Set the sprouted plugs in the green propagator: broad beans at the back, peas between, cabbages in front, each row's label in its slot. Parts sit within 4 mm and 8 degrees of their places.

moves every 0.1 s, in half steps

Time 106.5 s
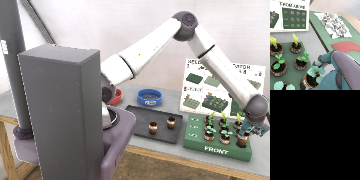C526 R618640439487597521586500551033t515522624i524570625m507570625r490542556l478542551e541535440

R497538501
R496542500
R496540498
R497532496
R497524496
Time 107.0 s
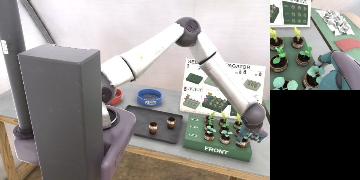C526 R618649439487597521586500551033t515522624i524570625m507570625r490542556l478542551e544540440

R496516498
Rt502511498i499493499m500495499
R497502501t501504500i500498500m500498500
R498496499t500499500i500501500m500501500
Rt500497500i500503500m500503500
Rt500495500i500505500m500505500
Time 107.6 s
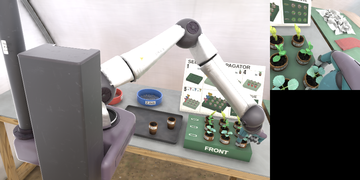C526 R618650439487597521586500551037t515519625i524571626m507571625r490542556l478542551e545541440

Rt500491500i499510500m500510500r500500503l500499504
Rt500494500i499508500m500508500r500499503l500499503
Rt500498500r500498507l501498506
Rm500501500r500500504l501499503
Rr500500503l500500503
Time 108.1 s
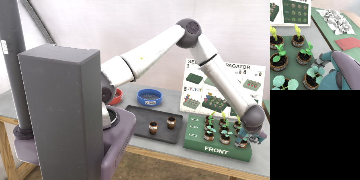C526 R618650439487597521586500551053t515513625i523581626m507581625r490541561l478540556e545541440

Rr500500502l500500502
R496498500r500500502
Rr500500502
Rr500500502l501500501
hold
Rr500499501
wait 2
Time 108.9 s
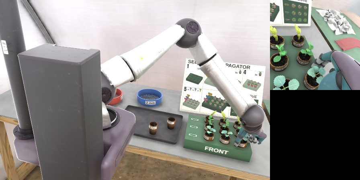C526 R618650439487597521586500551052t515513625i523581626m507581625r490540566l479540559e544541440

R496472498e490488506
R496446500
R488412505499496497500
R475390512497492496500
R448384529496484495500
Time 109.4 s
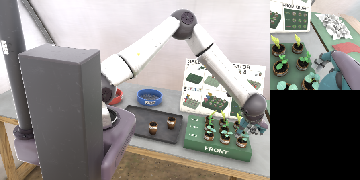C526 R616638440488597520585500553052t515513625i523581626m507581625r490540566l479540559e540534441

R418390546496478495500t500506500i500494500m500494500e411406522
R390406563495470493500t500512500i500488500m500488500e397408526
R373424574493464492500t500512500i500488500m500488500
R363442580492458489500t500501500i500498500m500499500
R356456583491456488500t500505499i500496499m500497499r500500499
